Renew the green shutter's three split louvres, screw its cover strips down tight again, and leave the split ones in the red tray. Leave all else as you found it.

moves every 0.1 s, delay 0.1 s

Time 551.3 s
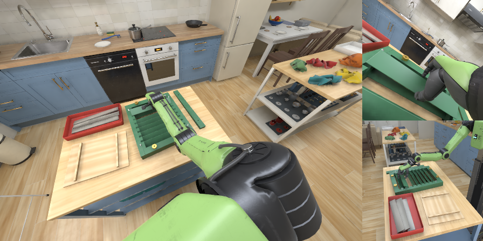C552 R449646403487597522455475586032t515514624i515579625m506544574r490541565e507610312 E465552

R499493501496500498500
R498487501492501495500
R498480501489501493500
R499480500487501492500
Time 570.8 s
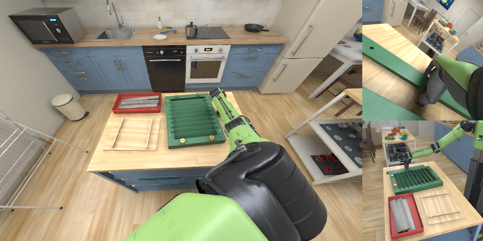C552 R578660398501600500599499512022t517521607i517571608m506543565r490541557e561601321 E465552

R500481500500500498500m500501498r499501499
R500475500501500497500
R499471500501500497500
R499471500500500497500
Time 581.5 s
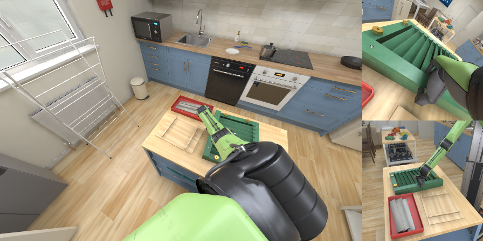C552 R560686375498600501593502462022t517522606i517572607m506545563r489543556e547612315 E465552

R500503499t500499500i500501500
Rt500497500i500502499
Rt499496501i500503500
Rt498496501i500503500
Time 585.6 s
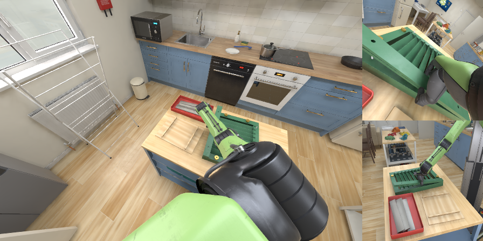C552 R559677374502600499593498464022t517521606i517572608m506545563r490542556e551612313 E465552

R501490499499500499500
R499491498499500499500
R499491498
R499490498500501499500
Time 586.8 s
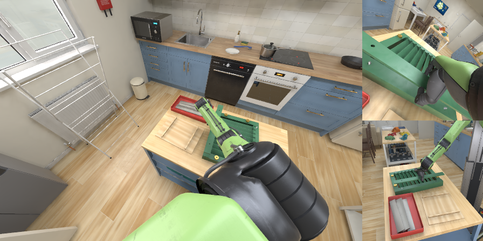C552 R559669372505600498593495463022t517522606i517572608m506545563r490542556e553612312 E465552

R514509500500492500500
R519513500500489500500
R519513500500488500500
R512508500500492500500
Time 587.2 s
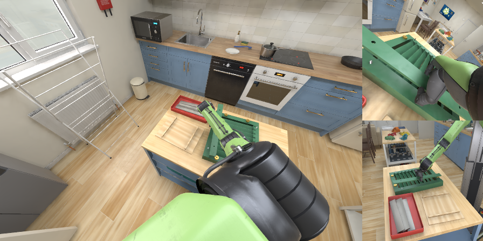C552 R566673373505600498597494477022t517522606i517572608m506545562r490542556e558613309 E465552

hold
R500500500
hold
B500500499
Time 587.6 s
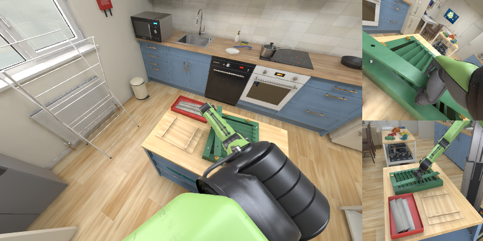C552 R567674373505600498598494479022t517522606i517572608m506545562r490542556e559613309 E465552

B500500489
B500500472
B500500456
B500500450
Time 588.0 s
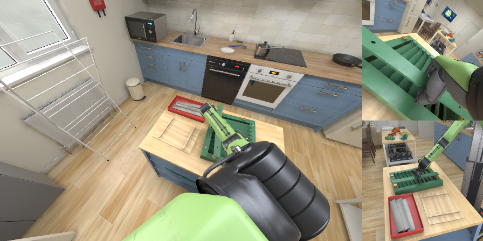C552 R567674373506600498598494479022t517522606i517572608m506545562r490542556e560613308 E465552

R501499500 B500500456
R500499500 B500500473
hold
R497499500
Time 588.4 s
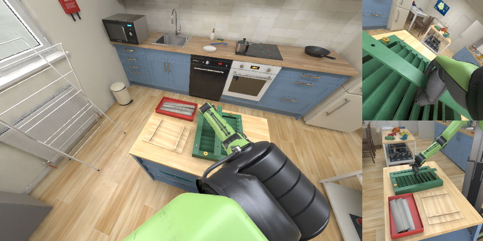C552 R567674373505600499598494479022t517522606i517572608m506545562r490542556e559613309 E465552

hold
hold
hold
R502509499
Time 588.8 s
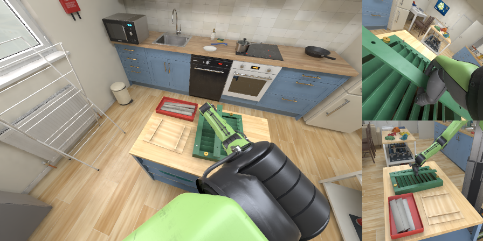C552 R567674373505600498598494479022t517522606i517572608m506545562r490542556e559613309 E465552

R502518498501500501500
R501523499501500502500
R500521500501500503500
R499517500t499505499i501492497r499501499
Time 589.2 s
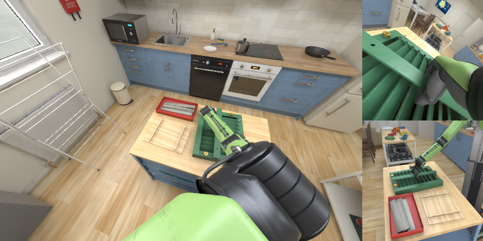C552 R568682373503600499598497479022t517522606i517572608m506545562r490542556e557614308 E465552

R500513499500500502500
R500509500
R499505500
R499502500
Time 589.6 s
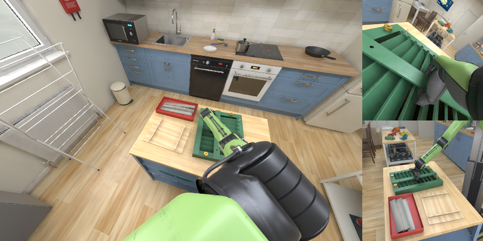C552 R568687372501600499598499479022t516522606i517571608m506545562r489543555e555614309 E465552

Rt500504499i501495498
Rt500501500i500498500
Rt500499500i500501500
Rt500498500i500502500
Rt498496500i500503500
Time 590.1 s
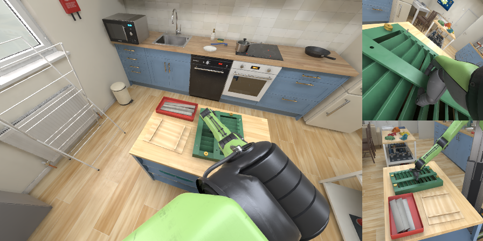C552 R568687372500600500598499479024t516520607i517573608m506545562r489543555e555614309 E465552

Rt499496500i499504499
Rt500496500m500499505r500498504
Rt501498500i500502500m500499506r501497506
Rm500500506r501498508
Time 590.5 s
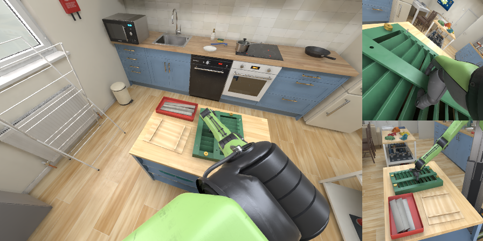C552 R568687372501600500598499479030t516516607i516577607m506544567r490541559e555614309 E465552

Rm500500506
Rm500500505r500500504
Rm500499504
Rr500500502
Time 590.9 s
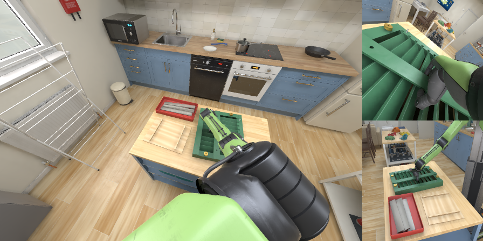C552 R568687372501600499598499479030t516516607i516578608m506543573r490540565e555614309 E465552

Rm500500501
hold
R500500500
R501501500
hold
R500500500
hold
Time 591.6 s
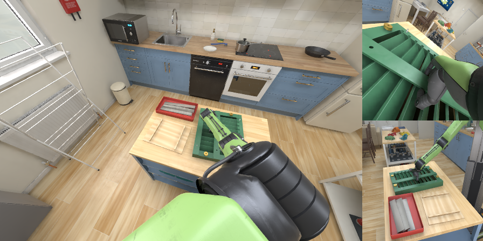C552 R568687372501600500598499479030t516516607i516578608m506544574r490541566e555614309 E465552

hold
R500495499500499499500
R500489499
R500483500500498498500
R499480500500499498500
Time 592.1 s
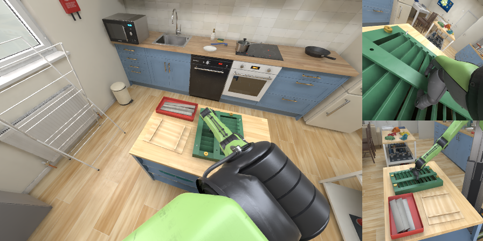C552 R568683372502600500598498481030t516516607i516578608m506544574r490541566e557614308 E465552

R494484501500505499500
R488491502500511500500
R484495502500513501500
R485496502499513500500
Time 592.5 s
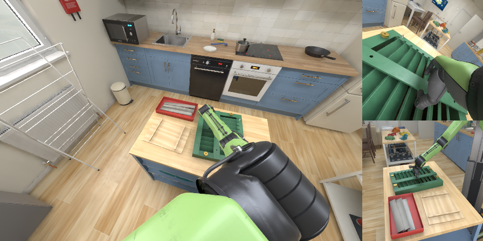C552 R564678373503600500595497469030t516516607i516578608m506544574r490541566e554613311 E465552

R491497501499508500500
R497498500500503500500
hold
hold
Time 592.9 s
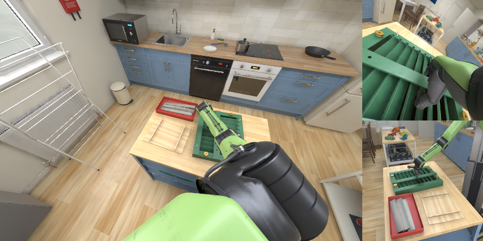C552 R562678373503600499593497462030t516516607i516578608m506544574r490541566e551612313 E465552

hold
hold
B500500505
B500500519
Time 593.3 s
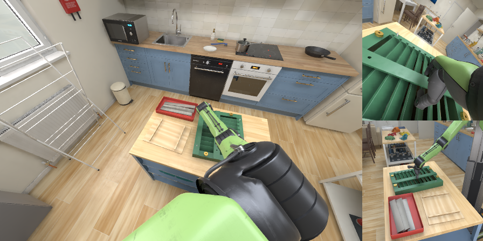C552 R562678373503600499593497463030t516516607i516578608m506544574r490541566e552612313 E465552

R499500500 B500500538
B500500550
B500500551
B500500541
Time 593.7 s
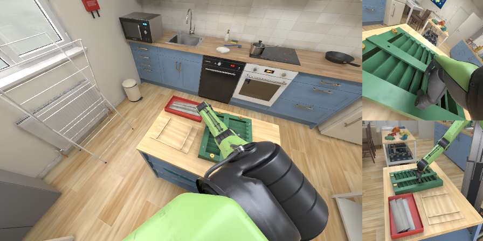C552 R561678373503600499593497463030t516516607i516578608m506544574r490541566e552612313 E465552

B500500522
hold
hold
R501500500
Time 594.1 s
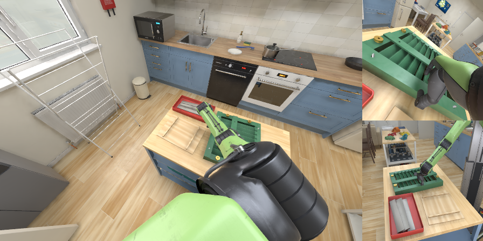C552 R561678373503600499593497463030t516516607i516577608m506544574r490541566e551612313 E465552

hold
R499500500
hold
hold
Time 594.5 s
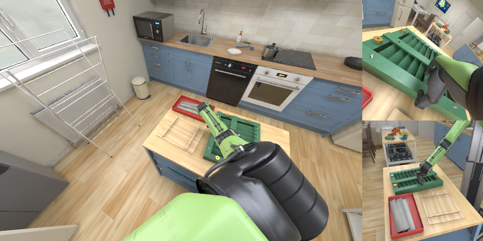C552 R562678373503600499593497463030t516516607i516577608m506544574r490541566e552612313 E465552

R500506500500500501500
R500513500
R500516500501500502500
R500514500
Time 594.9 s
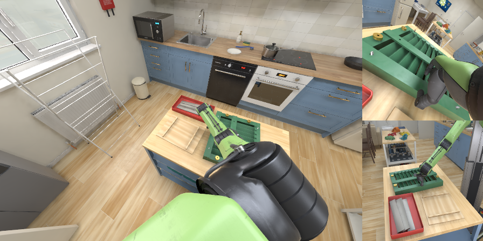C552 R562682373501600499593498463030t516516607i516577608m506544574r490541566e550612314 E465552

R500511500501500501500
R500509500501500501500
R500507500
R500505499
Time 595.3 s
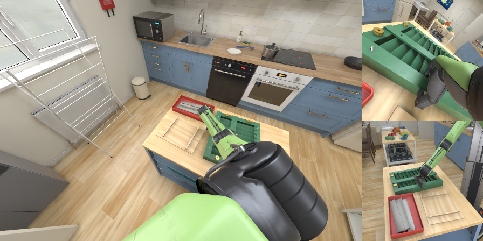C552 R562686373500600500593500462030t516516607i516577608m506544574r490541566e549612314 E465552

hold
R500501500500500500500
Rt500503500i500496500
Rt500505500i500495500
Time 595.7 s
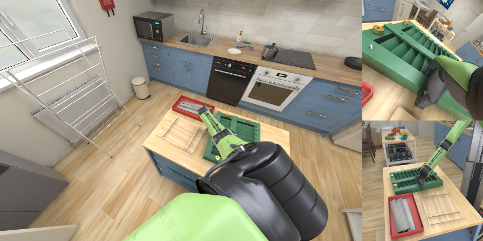C552 R562687373499600501593501462029t516516607i516577608m506544574r490541566e549612314 E465552

Rt501505500i501495500
Ri501495500
Rt500498500i500499500
Rt500501499i500498499r500500499
Rt500504498i500496498m500500497r500500497
Rt501506498i501495498
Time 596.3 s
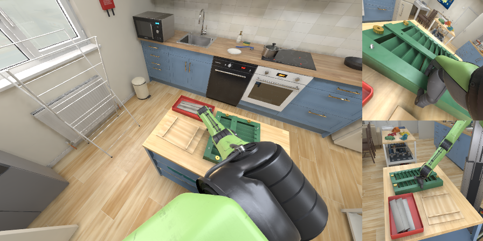C552 R562687373499600501593501462024t516519607i517572607m506544574r490541566e549612314 E465552

Rt500505499m500500497r500500497
Rt500506499i501493498m500500497r500500497
Rm500500497
Rm500500497r500500497
